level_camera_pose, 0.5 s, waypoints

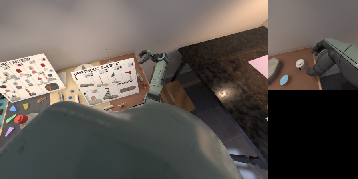R 57 702 675, -69 72 8, 12 0 99, 68, tips 19 12 149, 31 100 150, 8 99 150, -13 49 80. Base. Head 33 63. Camera 788, 0 89 46, 100 0 0
R514675419431572508512500599068t500500500i500500500m500500500r500500500 B500500500 E500500

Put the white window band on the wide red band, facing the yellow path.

R508679420430572504506500600063t500502500m500498500 E499500
